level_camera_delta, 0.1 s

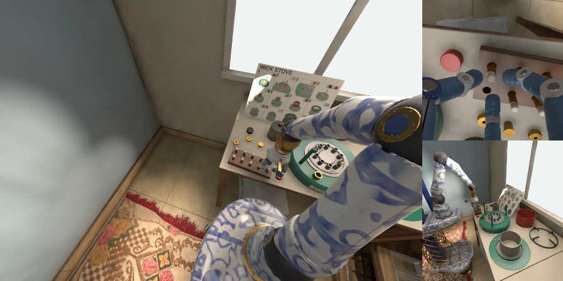R 265 642 316, 0 100 0, -73 0 68, 26, tips 0 -21 146, 18 10 147, -18 11 147. Base. Camera 1519, 0 81 58, 100 0 0

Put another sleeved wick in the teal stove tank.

R500501499500500500497t500502500i497499500m502498500 B500500500
